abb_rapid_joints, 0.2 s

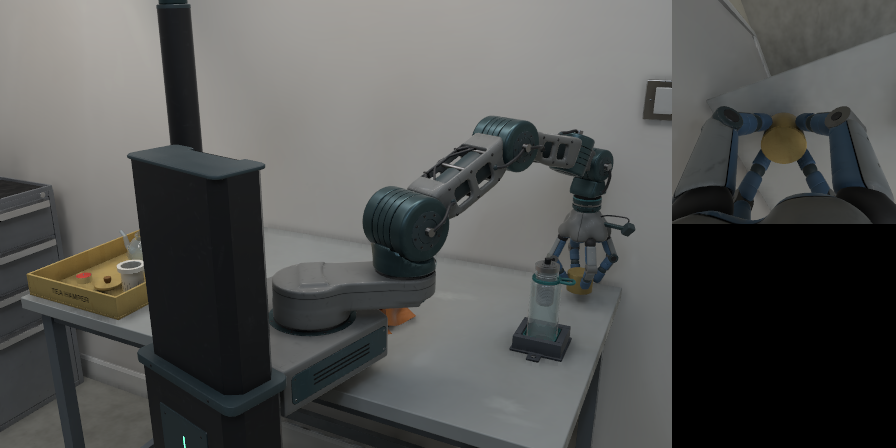R joints 42 -31 59 55 0 65 -142, 698 -217 58, 2 -1 -100, -64 77 -2, 50, tips 0 -34 157, 34 0 157, 0 35 157, -35 0 157. Torso joints 582. Base. Camera -680 -766 650, 69 65 -31, 68 -73 -2
MoveAbsJ [42.2,-30.6,58.5,54.7,0.1,65.4,-141.5], vmax, fine, tool0;
g_MoveTo 50.0;
Set_thumb [0.0,-34.2,157.0];
Set_index [34.0,0.0,156.9];
Set_middle [0.0,34.8,157.0];
Set_ring [-35.1,0.0,157.1];
Set_torso [581.9];
Set_base [0.0,0.0,0.0];

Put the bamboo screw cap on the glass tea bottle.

MoveAbsJ [50.2,-40.3,45.5,68.9,0.5,58.2,-141.2], vmax, fine, tool0;
g_MoveTo 35.1;
Set_thumb [0.0,-26.9,154.6];
Set_index [22.7,0.0,153.4];
Set_middle [0.0,22.5,152.6];
Set_ring [-21.8,0.0,152.7];
